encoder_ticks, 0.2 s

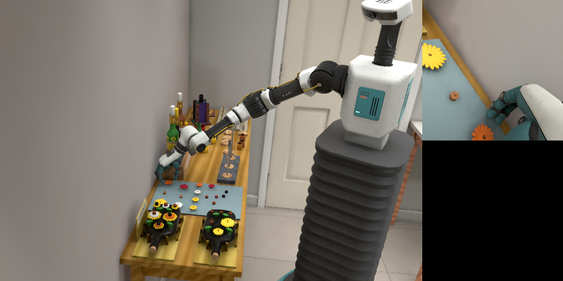R joints -13 58 58 57 -26 17, 275 -732 31, 0 0 -100, 78 -63 0, 45, tips 14 17 124, 23 77 126, 6 77 125, -10 40 66, -22 39 60. Torso joints 426. Base. Camera 1440 233 977, -75 -48 -45, -55 83 4
1903,2703,2704,2696,1754,2239,45,14,17,124,23,77,126,6,77,125,-10,40,66,-22,39,60,426,0,0,2048

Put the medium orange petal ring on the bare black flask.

1934,2682,2672,2697,1752,2208,45,15,16,124,23,77,126,6,77,125,-10,40,66,-21,39,60,426,0,0,2048
